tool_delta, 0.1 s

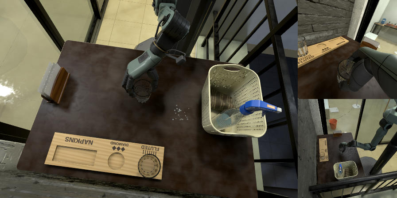R 10 595 263, 9 93 -36, -98 0 -22, 61, tips 19 14 149, 28 95 150, 5 94 150, -16 88 145. Base. Camera 1401, 6 93 36, 100 -6 0

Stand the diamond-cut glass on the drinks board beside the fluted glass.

R523513493499500501485t502516498i499490499m500495499r500500500 B500500500
